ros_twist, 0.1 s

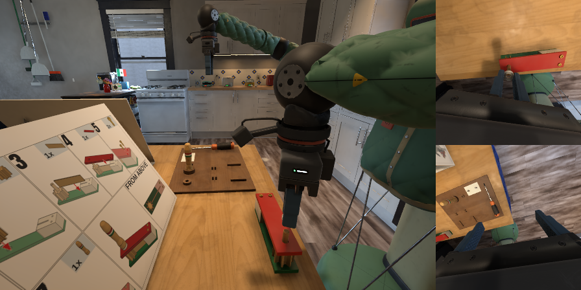R 803 -254 335, 0 0 -100, 0 -100 0, 110. L 613 393 110, 0 0 -100, -27 -96 0, 20. Camera 714 664 327, 6 -94 -34, -100 -6 -1

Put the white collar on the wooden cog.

right_twist: {linear: {x: -0.001, y: -0.001, z: 0.000}, angular: {x: 0.00, y: 0.00, z: 0.00}}
right_gripper: {position: 0.110}
left_twist: {linear: {x: -0.008, y: 0.001, z: -0.015}, angular: {x: 0.00, y: 0.00, z: 0.00}}
left_gripper: {position: 0.000}
